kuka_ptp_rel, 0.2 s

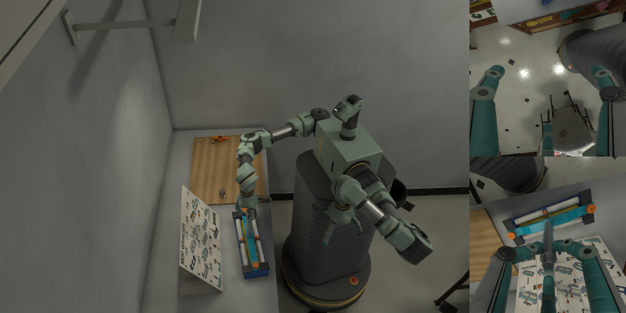R joints 91 -3 -74 72 -144 133 173, 511 80 259, 0 -1 -100, 85 53 0, 19, tips 0 -17 146, 17 7 145, -14 10 145. L joints 153 75 -108 130 -109 147 -89, 253 361 403, 0 0 -100, 0 -100 0, 142, tips 0 82 147, 71 -41 147, -71 -41 147. Torso joints 373. Base. Camera 796 1040 1624, -17 -68 -71, -95 30 -6

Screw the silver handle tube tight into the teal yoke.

R: PTP_REL {A1 -0.94, A2 0.01, A3 1.49, A4 0.62, A5 -2.58, A6 1.49, A7 -0.45}
R: GRIP(3.8)
R: SET_thumb({thumb_x 0.0, thumb_y -0.9, thumb_z 0.0})
R: SET_middle({middle_x -0.8, middle_y -1.4, middle_z -1.2})
L: PTP_REL {A1 0.01, A2 0.06, A3 -0.05, A4 -0.01, A5 -0.08, A6 0.03, A7 -0.09}
